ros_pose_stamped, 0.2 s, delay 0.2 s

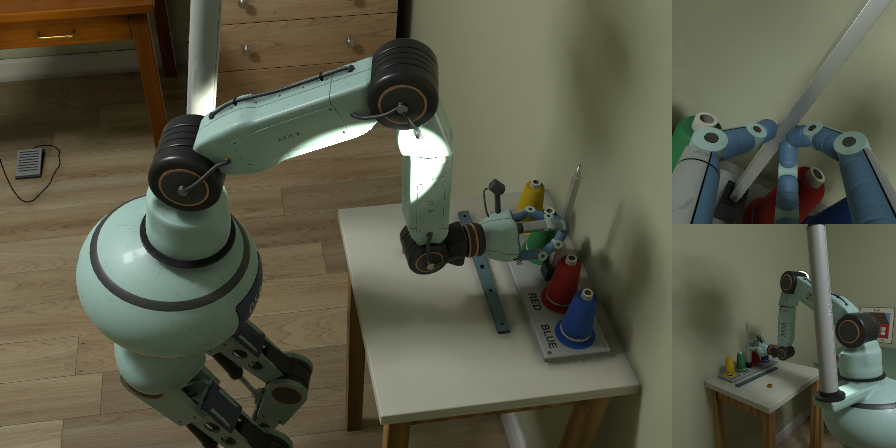R 586 148 147, 93 38 0, 38 -92 3, 6, tips 0 -15 145, 7 7 142, -4 7 142. Base. Camera 405 -953 1198, -14 69 -71, 98 20 0
pose: {position: {x: 0.5862, y: 0.1479, z: 0.1469}, orientation: {x: -0.692, y: -0.147, z: -0.695, w: 0.127}}
gripper: {position: 0.0057}
thumb: {thumb_x: 0.0000, thumb_y: -0.0154, thumb_z: 0.1452}
index: {index_x: 0.0066, index_y: 0.0070, index_z: 0.1423}
middle: {middle_x: -0.0035, middle_y: 0.0067, middle_z: 0.1416}
base: {forward: 0.0000, left: 0.0000, turn_left: 0.000}

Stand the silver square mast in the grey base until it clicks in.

pose: {position: {x: 0.5861, y: 0.1470, z: 0.1472}, orientation: {x: -0.691, y: -0.147, z: -0.697, w: 0.126}}
gripper: {position: 0.0126}
thumb: {thumb_x: 0.0000, thumb_y: -0.0198, thumb_z: 0.1455}
index: {index_x: 0.0105, index_y: 0.0093, index_z: 0.1426}
middle: {middle_x: -0.0073, middle_y: 0.0089, middle_z: 0.1418}
